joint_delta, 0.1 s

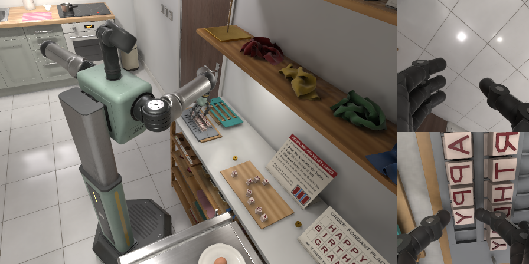R joints 94 0 -121 53 -67 24 -10, 632 -46 73, -5 2 -100, -91 41 6, 28, tips 0 -24 145, 23 85 143, 0 22 146, -23 77 145. L joints 46 99 -88 84 -49 9 0, 250 700 -5, -1 0 -100, -19 98 0, 40, tips 0 29 145, 23 -28 147, 0 -28 147, -23 -28 147. Torso joints 803. Base. Camera -474 -857 1104, 60 45 -66, 64 -76 6

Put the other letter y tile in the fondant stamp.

R500499500498500501500502t500500500i500502499m500501500r500503499 L500500500499500501500501t500500500i500501500m500501500r500501500 B500500500
